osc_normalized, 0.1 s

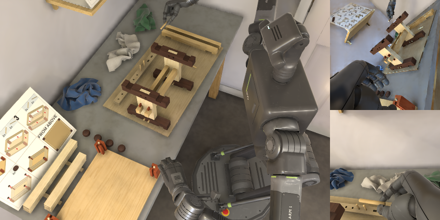R 387 -525 263, 41 54 -73, 80 -60 0, 0, tips 15 39 125, 17 57 126, 6 45 63, -10 43 56, -22 42 51. L 385 231 191, 24 -38 -90, -17 89 -42, 41, tips 15 -19 125, 21 -74 126, 5 -75 126, -13 -75 121, -27 -77 110. Base. Camera 383 638 1223, 2 -55 -83, -100 1 -3

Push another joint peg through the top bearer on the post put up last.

[-0.087, 0.113, -0.034, 0.000, 0.000, 0.000, 1.00, 0.000, 0.000, 0.000, 0.000, 0.000, 0.000, 0.000, 0.000, 0.000, 0.000, 0.000, 0.000, 0.000, 0.000, 0.000, 0.000, 0.000, 0.000, 0.000, 0.000, 0.000, 0.16, 0.000, 0.000, 0.000, 0.000, 0.000, 0.000, 0.000, 0.000, 0.000, 0.000, 0.000, 0.000, 0.000, 0.000, 0.000, 0.000, 0.000, 0.000]
